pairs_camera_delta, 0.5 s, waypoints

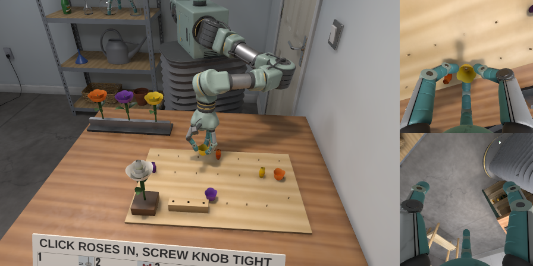R -443 -697 1536, 0 81 58, 34 55 -77, 142, tips 0 -82 147, 71 41 147, -71 41 147. L 12 51 960, -5 86 51, -99 2 -14, 32, tips 0 24 147, 21 -13 146, -21 -12 147. Base. Camera 672, 0 -81 -58

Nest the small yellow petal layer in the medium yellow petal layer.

R: position x=+0 y=+0 z=+0 rotation rx=-0.1 ry=+0.0 rz=+0.0 | L: position x=-90 y=-158 z=+14 rotation rx=+0.5 ry=+27.3 rz=+18.7 grip=-14 thumb thumb_x=+0 thumb_y=-4 thumb_z=-2 index index_x=-4 index_y=+3 index_z=-1 middle middle_x=+4 middle_y=+3 middle_z=-2 | base forward=+0 left=+0 turn_left=+0.0
